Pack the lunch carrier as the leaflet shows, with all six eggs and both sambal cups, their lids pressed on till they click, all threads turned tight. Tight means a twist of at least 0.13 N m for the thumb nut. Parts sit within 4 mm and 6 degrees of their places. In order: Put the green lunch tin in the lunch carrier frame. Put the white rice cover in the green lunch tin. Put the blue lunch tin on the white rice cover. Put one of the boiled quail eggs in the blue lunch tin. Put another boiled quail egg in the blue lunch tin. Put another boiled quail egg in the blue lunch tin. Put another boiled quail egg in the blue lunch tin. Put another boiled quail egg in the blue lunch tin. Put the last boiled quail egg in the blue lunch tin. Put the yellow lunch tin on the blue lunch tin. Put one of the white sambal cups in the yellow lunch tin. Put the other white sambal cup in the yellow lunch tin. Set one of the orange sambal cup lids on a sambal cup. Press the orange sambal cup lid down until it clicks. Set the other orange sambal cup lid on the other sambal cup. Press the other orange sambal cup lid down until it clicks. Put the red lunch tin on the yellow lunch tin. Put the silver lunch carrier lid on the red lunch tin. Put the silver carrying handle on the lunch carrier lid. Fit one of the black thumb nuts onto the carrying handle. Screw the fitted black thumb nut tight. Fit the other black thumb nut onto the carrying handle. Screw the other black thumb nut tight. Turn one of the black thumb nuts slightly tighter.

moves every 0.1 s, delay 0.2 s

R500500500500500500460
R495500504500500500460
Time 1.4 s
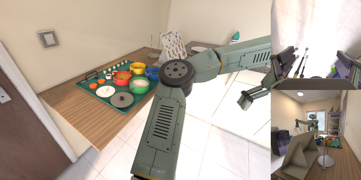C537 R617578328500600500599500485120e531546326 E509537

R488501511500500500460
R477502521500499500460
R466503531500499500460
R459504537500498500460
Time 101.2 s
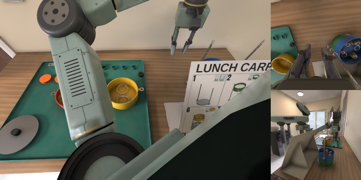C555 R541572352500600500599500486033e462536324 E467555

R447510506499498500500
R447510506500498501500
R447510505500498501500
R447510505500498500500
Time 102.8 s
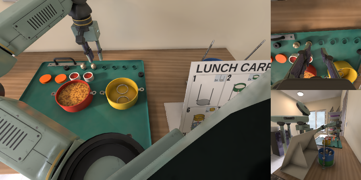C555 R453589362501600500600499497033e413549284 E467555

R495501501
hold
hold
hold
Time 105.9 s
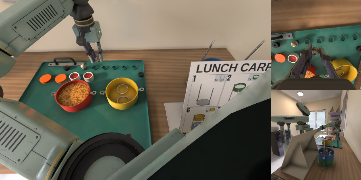C555 R459587358500600501600500491024e413548284 E467555

R553485482500509500500
R553485482500509499500e518483517
R553485482500509499500
R552486482499509499500
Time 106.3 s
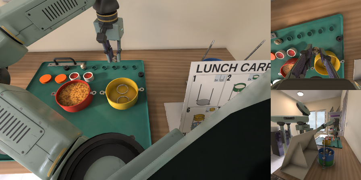C555 R482580351499600500598501478024e418543291 E467555

R553485482499510499500
R552485482500509500500
R553485482500509500500e532490527
R552485482500509499500e534497531
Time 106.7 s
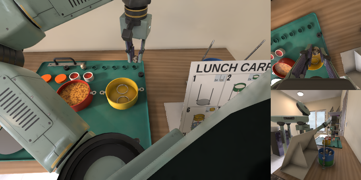C555 R504574343500600500594500465024e428536299 E467555

R552485483499509499500
R552485482499509499500
R552486482500509499500e545497526
R552486482500509499500e547499525
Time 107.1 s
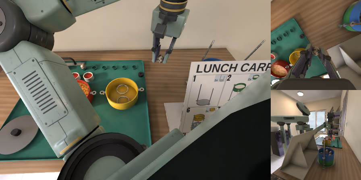C555 R526568335500600500588500452024e443531311 E467555

R553486483500509500500e551496521
R553489485500509500500e554501520
R553496487500510499500e553505518
R551510496500509499500e548507514
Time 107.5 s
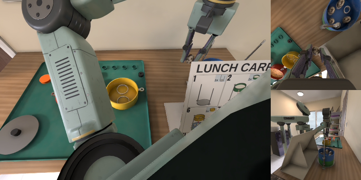C555 R549561327499600500581500441024e464529321 E467555

R545523505501508500500
R538533511500507499500
R528534514500506499500
R518527512
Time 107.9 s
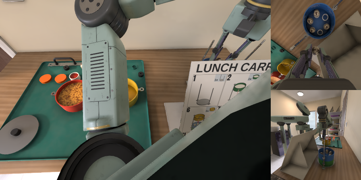C555 R570564325499600500572501431024e485531327 E467555

R511518508501502499500
R505509505
hold
R499500501500500500500
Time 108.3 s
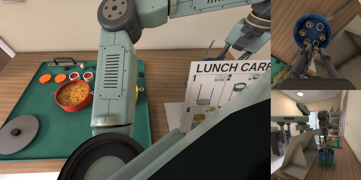C555 R579575329500600500568500427024e492537330 E467555

R499500500
hold
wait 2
R500510500
R500520500
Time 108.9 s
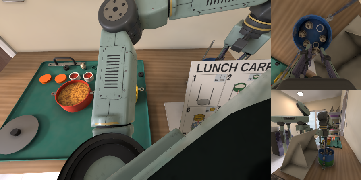C555 R580576330500600500568500427024e492538331 E467555

R499525500
R499523499
R499518498
R500511499
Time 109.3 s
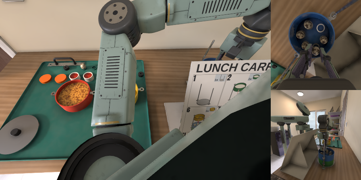C555 R580583330500600500568500427024e491541332 E467555

R500505499
R500502500
hold
hold
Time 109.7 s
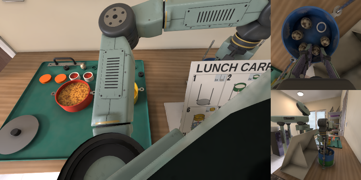C555 R579588329500600500568500427024e491543333 E467555

hold
R500500500500500500504
hold
R500495500
R500485500
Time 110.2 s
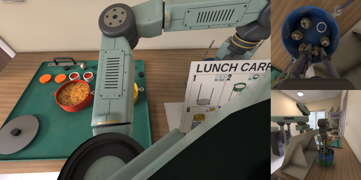C555 R579588329500600500568500427026e490543333 E467555

R499473499
R497461498
R491456494500498500500
R482457488501497500500
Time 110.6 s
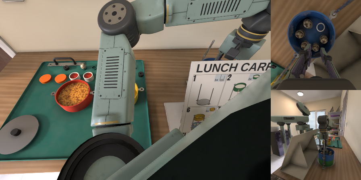C555 R579581329500600500568500427028e491541332 E467555

R475460484501495500505
R474462483501495500500
R476470488501495500500e481482488
R478482494501496501500
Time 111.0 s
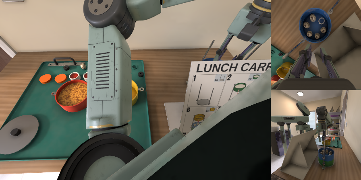C555 R571562324501600501572501430029e487532328 E467555

R473495503500495501500
R464507512500494500500
R457514518501493500500
R453516520502492500500
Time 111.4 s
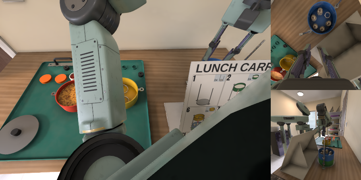C555 R562556322500600503576502435033e478527324 E467555

R453516520502492500500
R452517520501492501500
R452517520501492501500
R451517521502492500500
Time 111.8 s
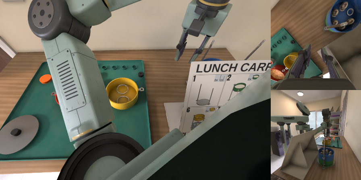C555 R543562330501600505583502444033e458534322 E467555

R453516520502492500500e458508475
R453516520502492500500e460501469
R452515519502492500500e464505471
R451514517502492500500e467511473
